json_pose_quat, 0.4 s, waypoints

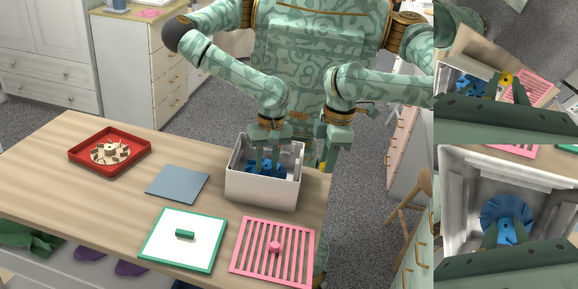R 419 -25 68, 8 4 -100, 51 -86 1, 32. L 477 126 157, 1 0 -100, 95 32 1, 28. Base. Camera 1261 98 693, -79 -25 -56, -32 95 3
{"right": {"position": [0.419, -0.025, 0.068], "rotation": [0.008, -0.963, -0.266, -0.046], "gripper": 0.032}, "left": {"position": [0.477, 0.126, 0.157], "rotation": [0.003, 0.582, 0.813, 0.001], "gripper": 0.028}, "base": [0.000, 0.000, 0.000]}

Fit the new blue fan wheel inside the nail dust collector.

{"right": {"position": [0.418, -0.026, 0.058], "rotation": [0.018, -0.961, -0.265, -0.070], "gripper": 0.027}, "left": {"position": [0.476, 0.125, 0.157], "rotation": [0.000, 0.588, 0.809, 0.002], "gripper": 0.023}}
